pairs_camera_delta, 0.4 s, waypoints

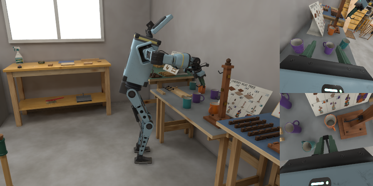R 514 -78 1724, 43 81 40, 31 29 -91, 17. L 560 -198 2198, 29 56 -78, -95 8 -29, 66. Base. Camera 706, 0 -96 -29

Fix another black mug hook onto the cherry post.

R: position x=+35 y=+3 z=-160 rotation rx=-0.4 ry=-0.1 rz=+0.3 grip=-17 | L: position x=+0 y=+0 z=+0 | base forward=+0 left=+0 turn_left=+0.0
